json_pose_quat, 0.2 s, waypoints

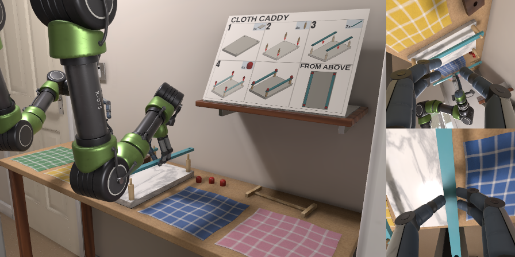R 465 -80 127, 14 2 -99, -4 -100 -3, 14, tips 0 -16 144, 12 16 146, -12 16 146. L 514 254 216, 9 -66 -74, 83 -36 42, 29, tips 0 24 145, 12 -23 147, -12 -23 147. Base. Camera -332 -792 501, 79 56 -24, 58 -81 1
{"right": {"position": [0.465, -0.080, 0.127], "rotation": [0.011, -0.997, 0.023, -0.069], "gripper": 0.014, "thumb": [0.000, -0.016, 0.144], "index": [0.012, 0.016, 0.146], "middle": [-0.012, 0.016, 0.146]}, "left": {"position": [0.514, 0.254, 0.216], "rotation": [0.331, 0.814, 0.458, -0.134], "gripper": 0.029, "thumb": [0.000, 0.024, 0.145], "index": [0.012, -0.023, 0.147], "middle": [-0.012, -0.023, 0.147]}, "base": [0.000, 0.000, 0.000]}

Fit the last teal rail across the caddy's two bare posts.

{"right": {"position": [0.477, -0.066, 0.121], "rotation": [0.014, -0.997, 0.010, -0.069], "gripper": 0.001, "thumb": [0.000, 0.000, 0.138], "index": [0.012, -0.001, 0.139], "middle": [-0.012, 0.000, 0.140]}, "left": {"position": [0.514, 0.253, 0.216], "gripper": 0.030}, "base": [0.000, 0.000, 0.001]}
